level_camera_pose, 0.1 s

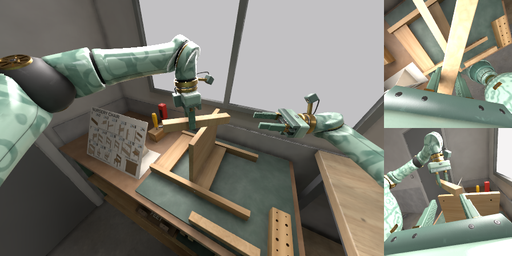R 236 242 373, -99 -1 13, 13 0 99, 56. L -6 255 375, 8 100 -2, 33 -5 -94, 32. Base. Head 3 36. Camera 608, 0 59 80, 100 0 0
R559560343401499513513500599056 L499564344508600498533495406032 B500500500 E500500

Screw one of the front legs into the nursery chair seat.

L505563346510599498509497400000
